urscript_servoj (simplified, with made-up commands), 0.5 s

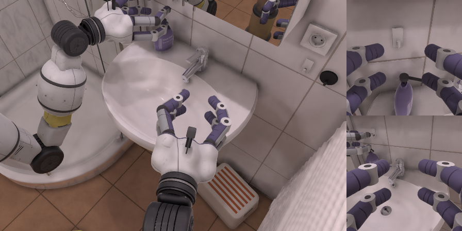R joints 46 10 -48 112 -139 50 -78, 701 232 231, 44 88 -19, 89 -46 -5, 50, tips 29 -38 235, 29 37 235, -29 38 235, -29 -39 235. L joints 14 3 28 138 0 -73 86, 685 694 200, 87 45 -20, 46 -89 0, 70, tips 30 48 235, 29 -48 234, -29 -48 234, -29 48 235. Torso joints 560. Camera 521 -192 888, 14 53 -84, 97 -24 1
right: servoj([0.8031, 0.1777, -0.8407, 1.9578, -2.4262, 0.8653, -1.3680])
right: rq_move(192)
right: set_thumb([0.029, -0.038, 0.235])
right: set_index([0.029, 0.037, 0.235])
right: set_middle([-0.029, 0.038, 0.235])
right: set_ring([-0.029, -0.039, 0.235])
left: servoj([0.2447, 0.0560, 0.4818, 2.4003, -0.0084, -1.2691, 1.5080])
left: rq_move(166)
left: set_thumb([0.030, 0.048, 0.235])
left: set_index([0.029, -0.048, 0.234])
left: set_middle([-0.029, -0.048, 0.234])
left: set_ring([-0.029, 0.048, 0.235])
set_torso([0.560])

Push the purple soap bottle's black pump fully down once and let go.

right: servoj([0.8041, 0.1777, -0.8401, 1.9586, -2.4254, 0.8665, -1.3675])
right: set_middle([-0.029, 0.039, 0.234])
left: servoj([0.2506, 0.0682, 0.4783, 2.3747, -0.0081, -1.2524, 1.5166])
left: rq_move(187)
left: set_thumb([0.030, 0.038, 0.235])
left: set_index([0.029, -0.041, 0.234])
left: set_middle([-0.029, -0.039, 0.234])
left: set_ring([-0.029, 0.038, 0.235])
set_torso([0.559])
